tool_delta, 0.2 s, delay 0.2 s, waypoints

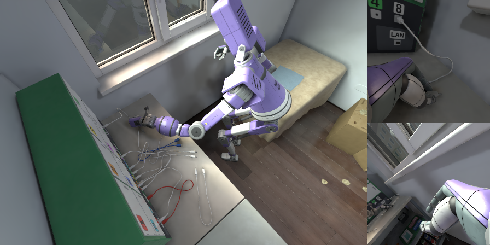R 195 879 1139, -48 36 -80, -86 0 51, 13, tips 15 27 124, 15 66 125, 6 44 74, -10 41 66. L -416 993 697, -26 65 72, 94 0 34, 0, tips 15 -37 124, 16 -59 125, 7 -44 71, -10 -40 63. Base. Camera 1006, -6 84 54, 100 7 0

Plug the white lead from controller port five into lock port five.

R500501500500500500499t500499500i500500500m501500499r500500500 L503500497499501500500t500492498i501508498m500500495r500499495 B500500500
